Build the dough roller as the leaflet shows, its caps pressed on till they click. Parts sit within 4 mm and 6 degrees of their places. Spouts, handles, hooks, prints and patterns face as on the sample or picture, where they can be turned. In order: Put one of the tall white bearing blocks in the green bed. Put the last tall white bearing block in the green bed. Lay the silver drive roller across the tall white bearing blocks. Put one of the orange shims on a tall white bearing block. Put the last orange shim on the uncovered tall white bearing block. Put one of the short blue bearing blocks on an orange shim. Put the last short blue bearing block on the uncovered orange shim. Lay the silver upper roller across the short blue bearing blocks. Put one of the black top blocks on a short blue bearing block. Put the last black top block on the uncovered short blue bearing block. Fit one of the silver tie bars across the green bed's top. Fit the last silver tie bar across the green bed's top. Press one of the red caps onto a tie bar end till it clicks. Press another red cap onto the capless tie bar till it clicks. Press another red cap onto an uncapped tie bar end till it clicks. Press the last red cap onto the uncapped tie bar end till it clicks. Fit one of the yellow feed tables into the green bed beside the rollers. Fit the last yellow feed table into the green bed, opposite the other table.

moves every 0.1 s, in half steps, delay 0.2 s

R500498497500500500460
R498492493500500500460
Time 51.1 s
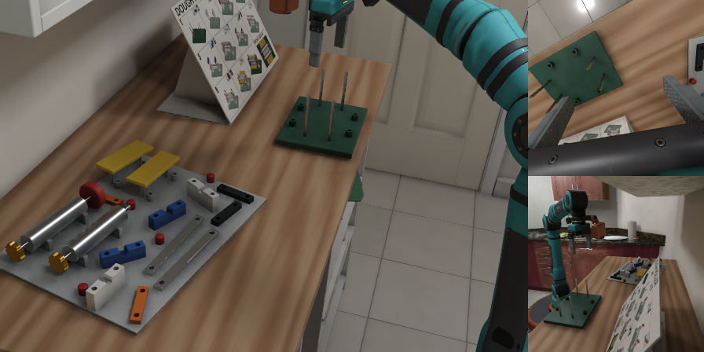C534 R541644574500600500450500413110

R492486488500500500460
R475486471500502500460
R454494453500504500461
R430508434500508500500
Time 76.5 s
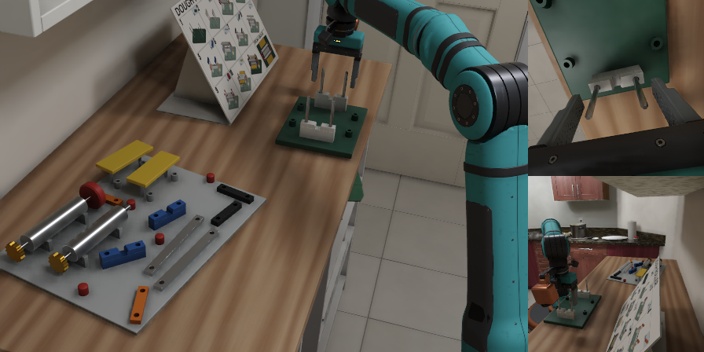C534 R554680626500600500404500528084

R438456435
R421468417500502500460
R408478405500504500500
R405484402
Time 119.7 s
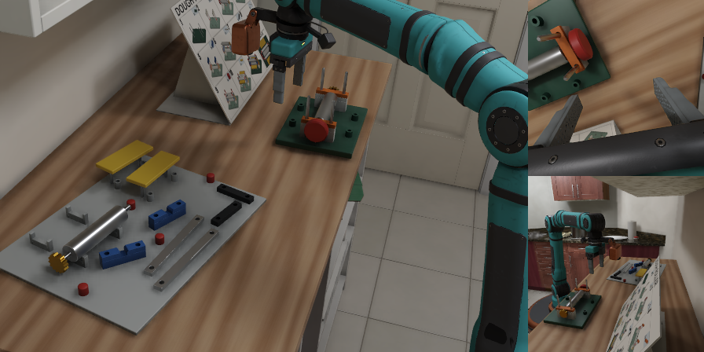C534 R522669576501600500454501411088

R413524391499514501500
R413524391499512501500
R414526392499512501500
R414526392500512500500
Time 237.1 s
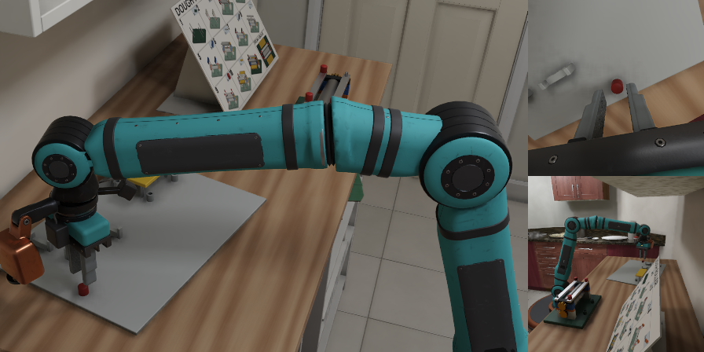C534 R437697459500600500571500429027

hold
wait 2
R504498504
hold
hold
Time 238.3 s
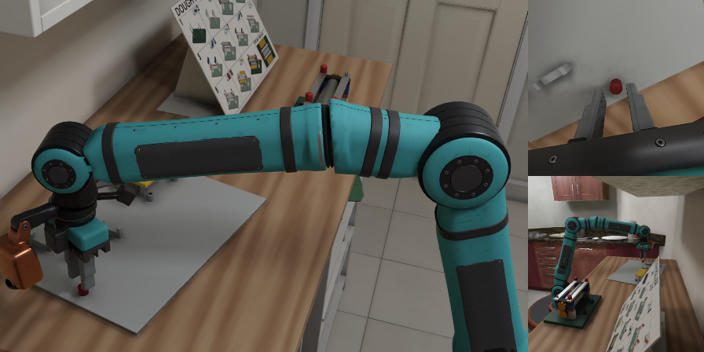C534 R437698459500600500571500429027

R501516501
R501512501
R504508501
R504504501500500500473
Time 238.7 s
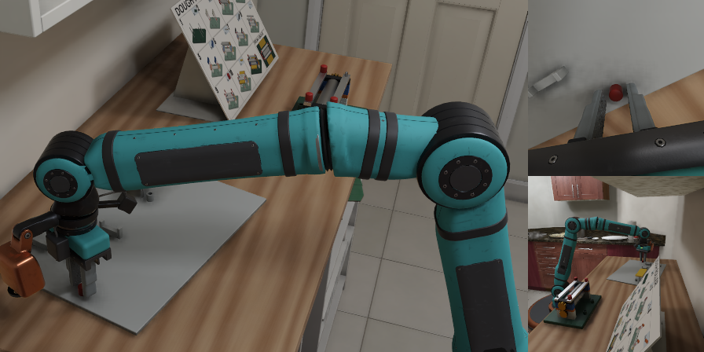C534 R437702459500600500571500429027

hold
R501496501
hold
hold
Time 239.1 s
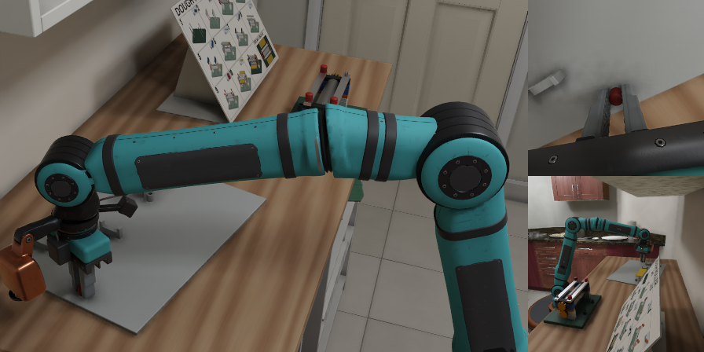C534 R438704459500600500571500429015

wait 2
R504488501
R507476507
R522460526
R539450549
R557448577
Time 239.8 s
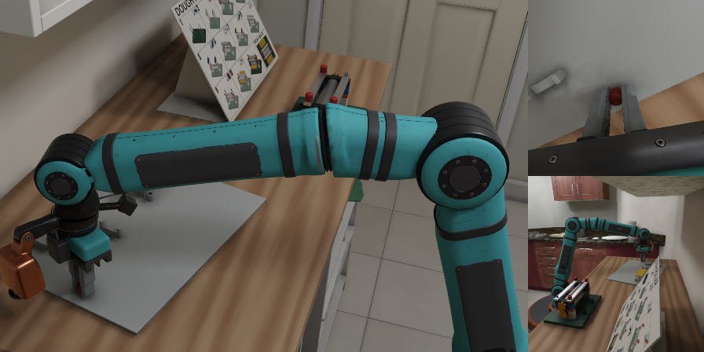C534 R438701459500600500571500429015

R571448592
R577454603
R580456605
R580462608
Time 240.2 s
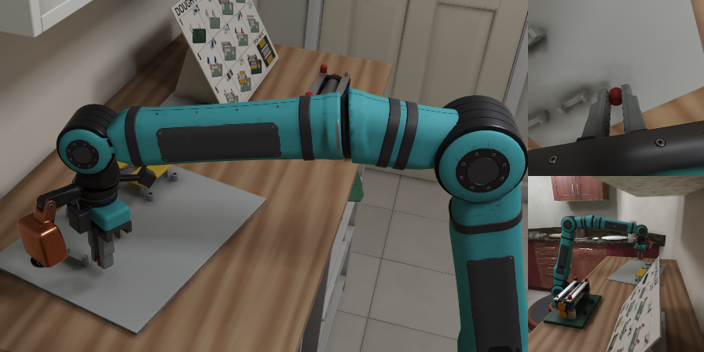C534 R447693472500600500571500429015

R581464607
R582466609
R583468608
R582470609
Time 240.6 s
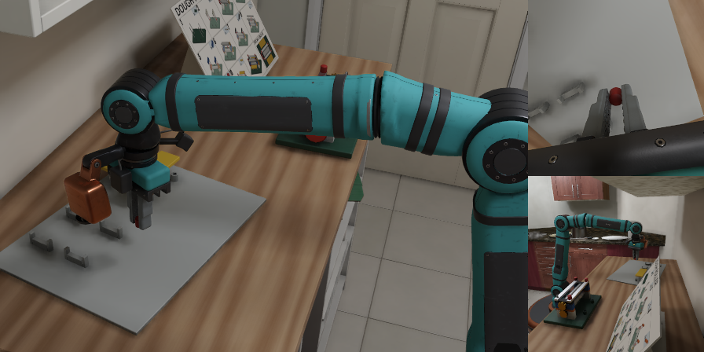C534 R461687490500600500571500429015

R583472608501502499500
R582472609
R582474609
R582474609
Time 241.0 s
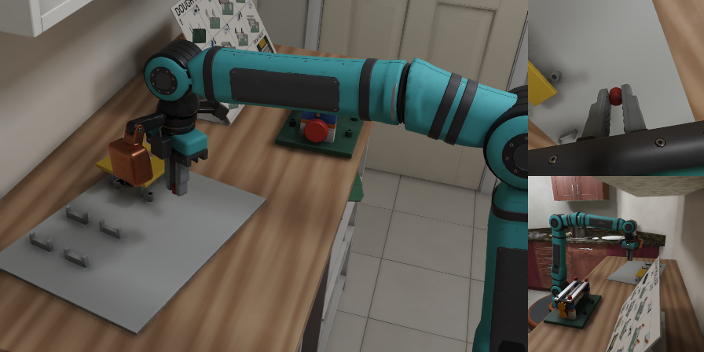C534 R473683507500600499571500429015

R582476609
R583476611
R583476611
R583478611
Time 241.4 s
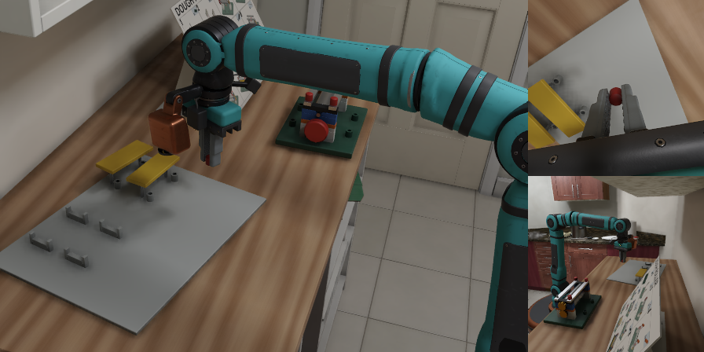C534 R487679526500600499570500429015

R582478609503502500500
R582480609
R582480609
R582482609
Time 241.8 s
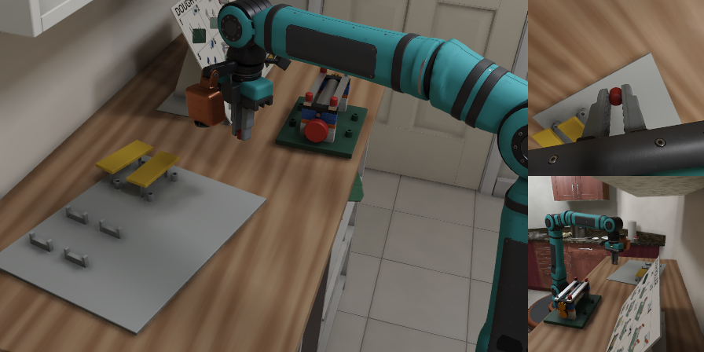C534 R501675545500600500570500429015

R582482609
R582484609
R583484611
R583486611500502500500
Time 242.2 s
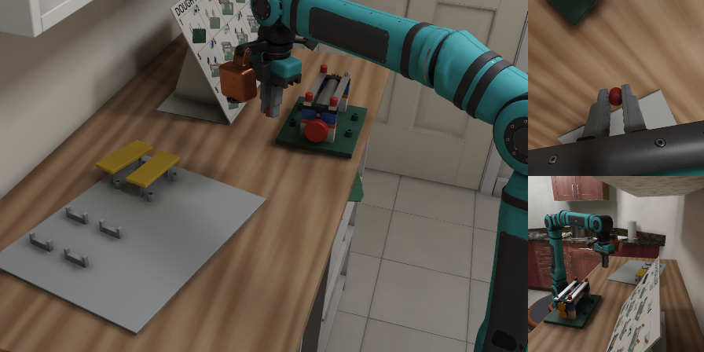C534 R515672564500600500570500428015

R582486609
R582490609
R582490609
R582492609
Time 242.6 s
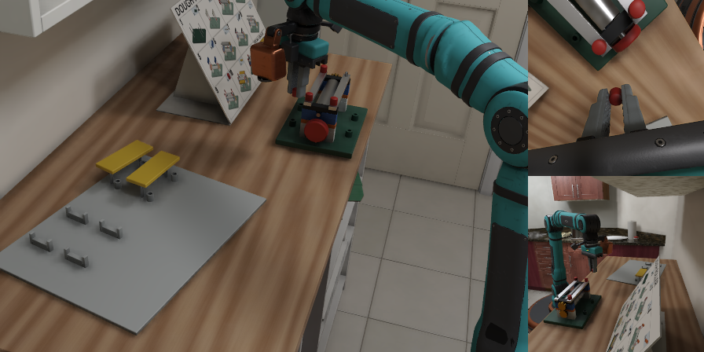C534 R531670585499600499569500428015

R582492609
R582496609
R583500608501502499500
R578506601
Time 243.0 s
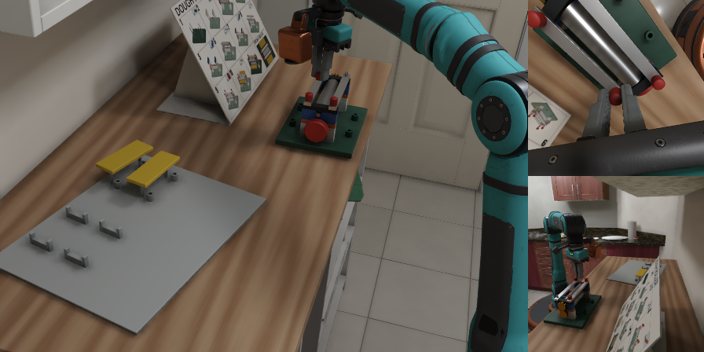C534 R545669604499600499569500428015

R569512590
R550516564
R530518538
R513514515501500499500
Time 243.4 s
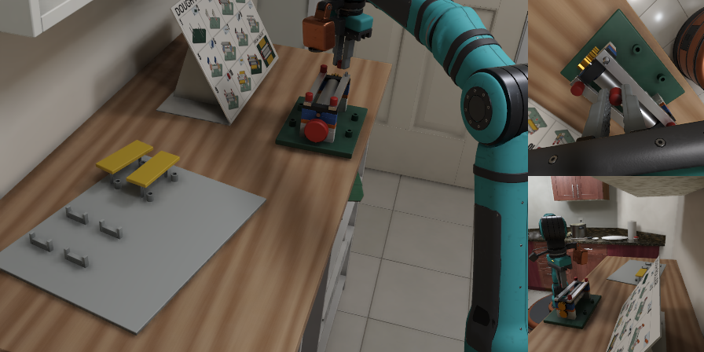C534 R558670622499600499568500427015

hold
hold
R501498499
hold
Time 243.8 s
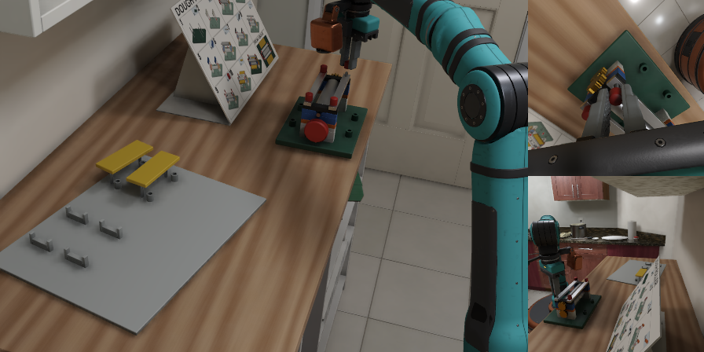C534 R561673625500600500568500427015

hold
hold
hold
R498496493
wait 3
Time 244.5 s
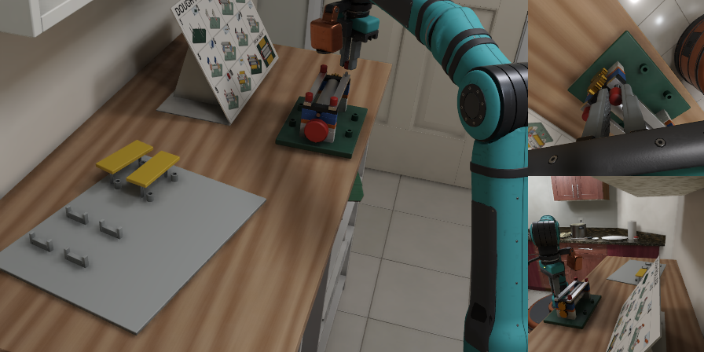C534 R561673625500600500568500427015

hold
R501502496
R501508496
R501516496
R501518499
R501516499
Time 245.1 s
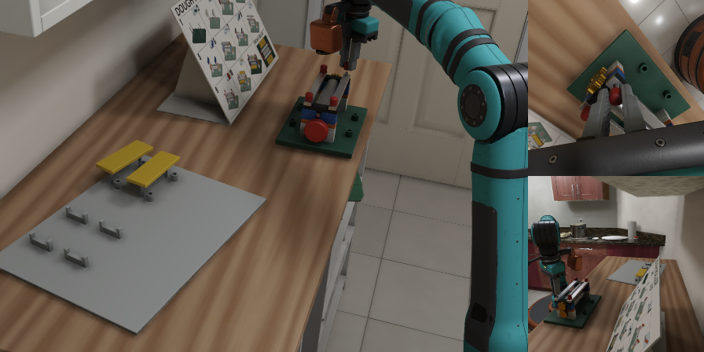C534 R561674625500600500568500427015

R501514499
R500518497
R500522497
R500528497
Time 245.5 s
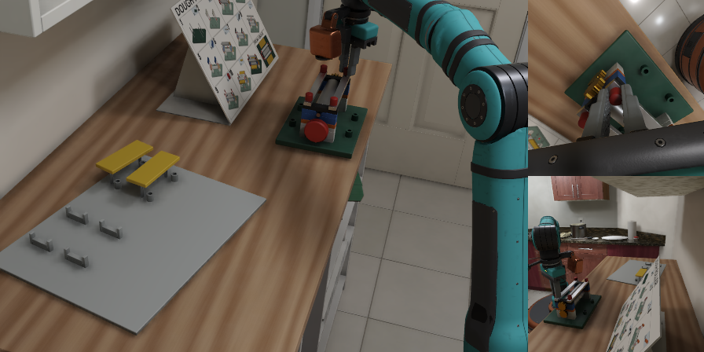C534 R561677625500600500568500427015

R500536497
R500538497
hold
hold
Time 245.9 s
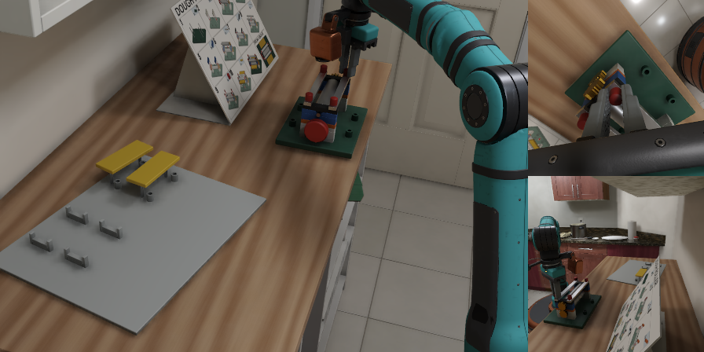C534 R561677625500600501568501427015

hold
R500514497
R500496497
R501492496
hold
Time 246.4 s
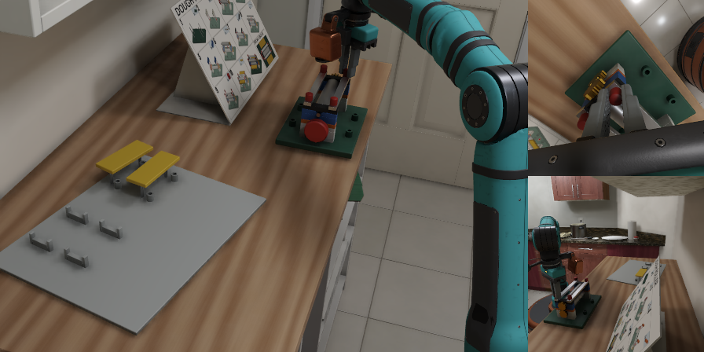C534 R561678625500600501568501427015

hold
hold
R501494496500500500510
R501492496500500500538
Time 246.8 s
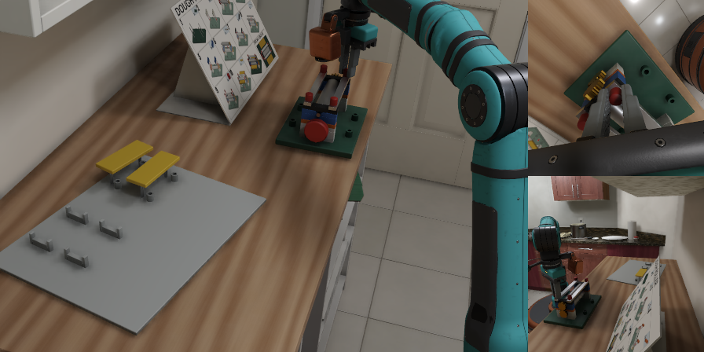C534 R561678625500600500568500427015

R500484497
R497472497
R482458484
R463452469499498499500
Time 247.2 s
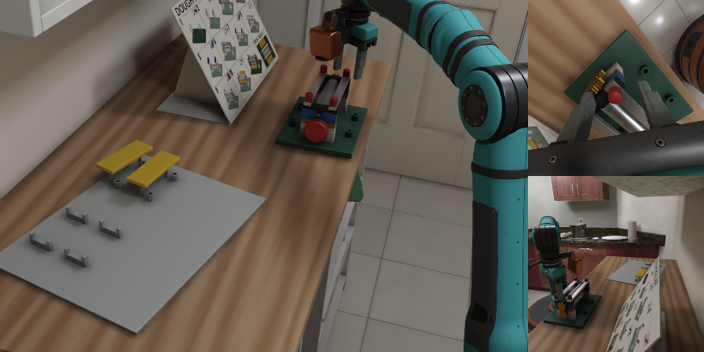C534 R561676625500600500568500427053

R434456445498496496500
R412468430498492493500
R397480420497490492500
R394488414495490490500
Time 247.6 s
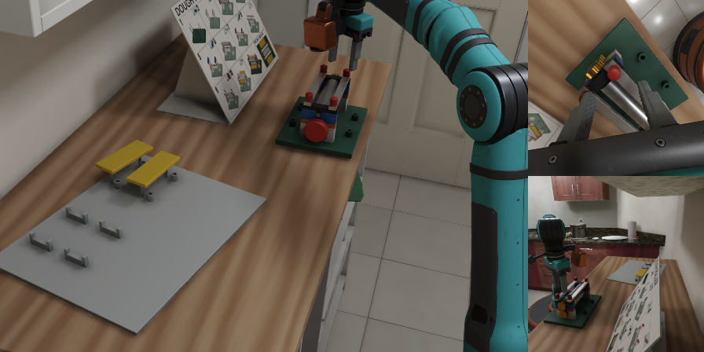C534 R556670621501600499569499428053

R393496413492490490500
R393500413492490490500
R393504413492490490500
R393506413492490490500
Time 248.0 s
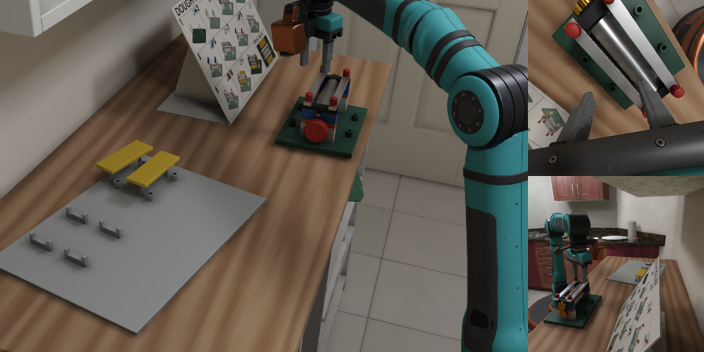C534 R537668607507600497573493432053

R393510413492490490500
R393512413492488490500
R394514414492488490500
R394514414491488492500
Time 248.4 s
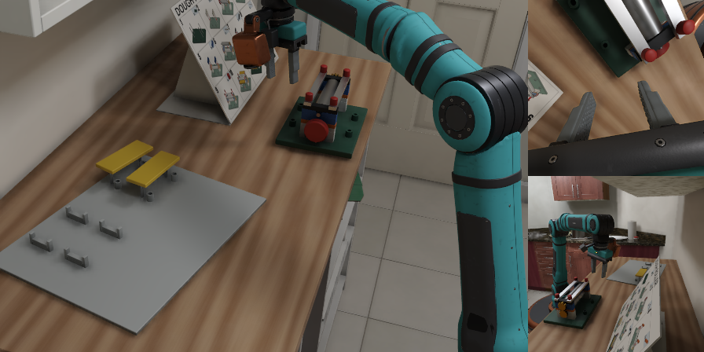C534 R519669593513599494576486437053

R395518413491490492500
R395520413491490492500
R397520411492490490500
R395522413491490492500
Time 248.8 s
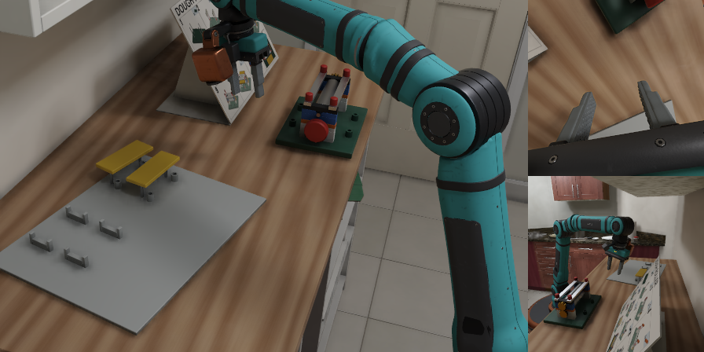C534 R500672578520598490579478443053

R395526413491490492500
R398528413491490492500
R401534413491490492500
R404538412491490492500
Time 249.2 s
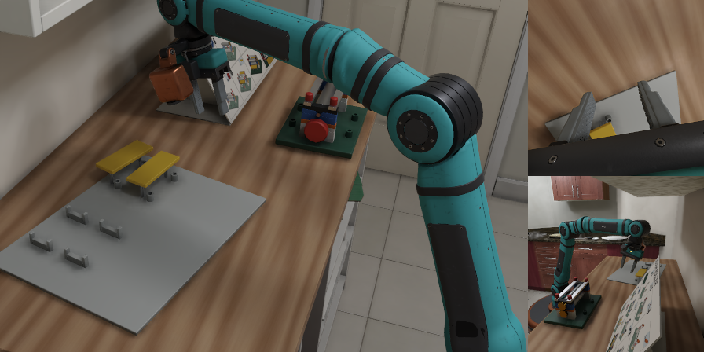C534 R479677562527595487581470450053

R413544418493492493500
R426546427494496495500
R452542446
R476534464497500500500
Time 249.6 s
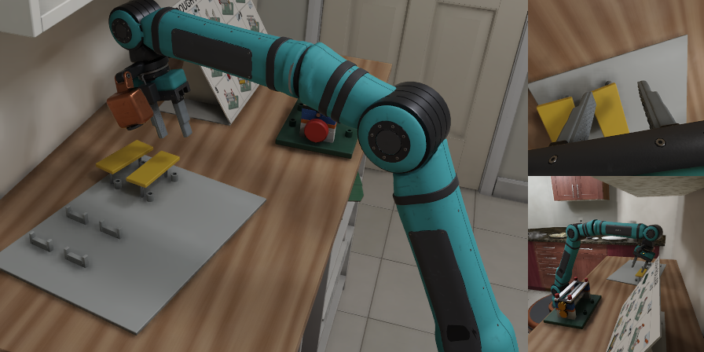C534 R463684547532593484582464456053

R494520483
hold
hold
hold
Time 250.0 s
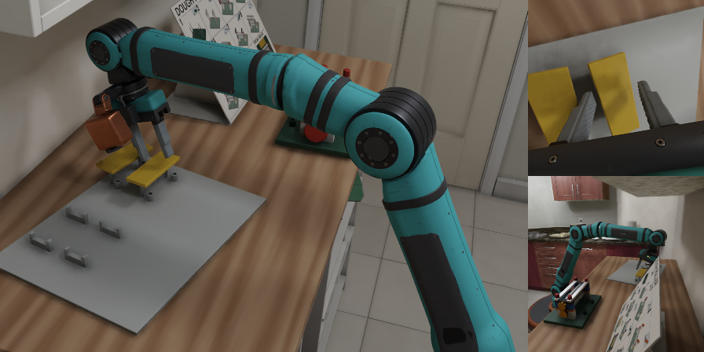C534 R458690542533593483582463457053

R501498499
hold
R501500499
R503500500
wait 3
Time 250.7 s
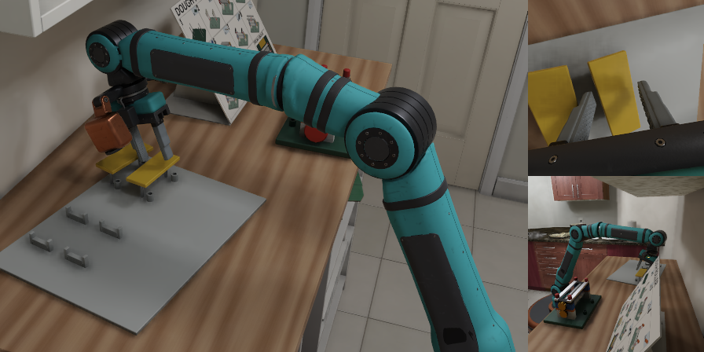C534 R458690541533593483582463457053

R504506498
R508516497
R511522497
R510520495
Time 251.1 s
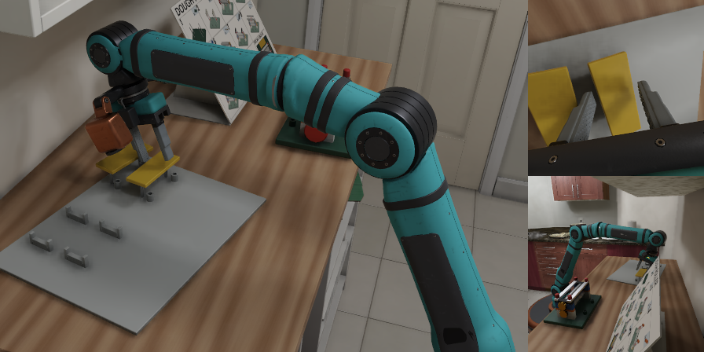C534 R458692541533593483582463457053

R508514497
R506512497
R506508497
R504504498500500500460
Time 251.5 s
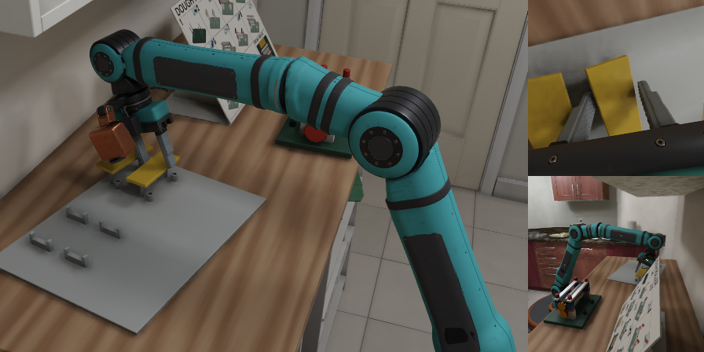C534 R460695541533593483582463457053

R503500497500500500460
R501496499500500500460
R501496499500500500490
R503496500500500500490
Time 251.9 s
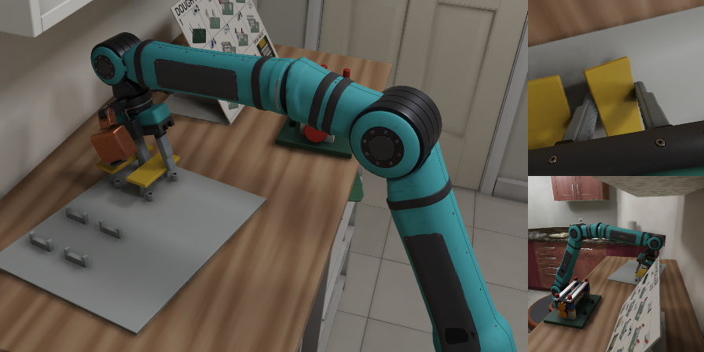C534 R460696541533593483582463457045

R503496500500500500490
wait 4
R501488499
R503478500
R509458505
R519444518500498500500
R540438542
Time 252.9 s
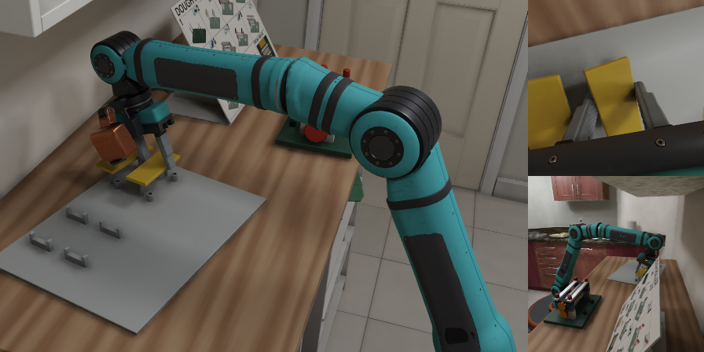C534 R460695541533593483582463457045

R562444565500496500500
R580454587500494500500
R589466592500492500500
R592476598501492499500
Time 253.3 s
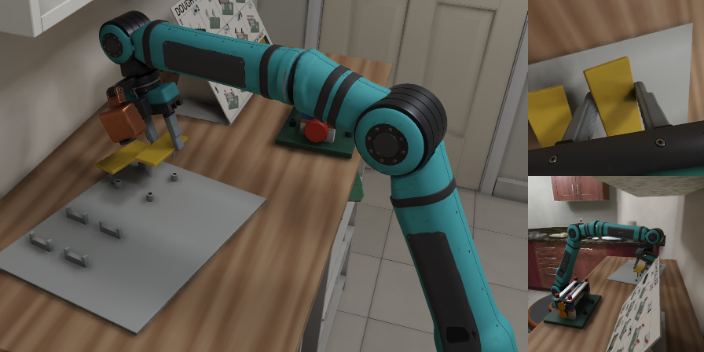C534 R467685548533593483583463458045

R592482598501492499500
R594486599501492499500
R595490598500492500500
R595494598500494500500
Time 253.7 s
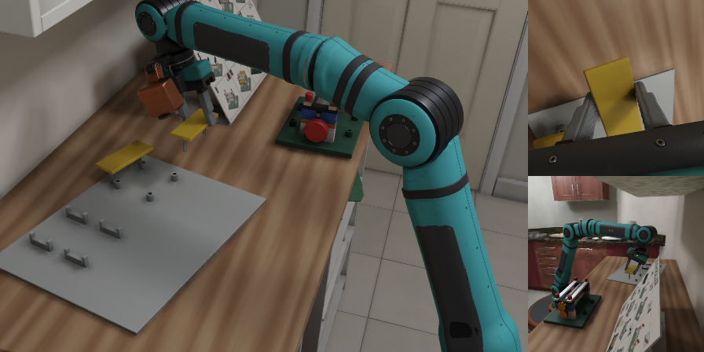C534 R483681565534593485585463462045

R594496596500492500500
R592498598501492499500
R592500598501492499500
R592502598501492499500
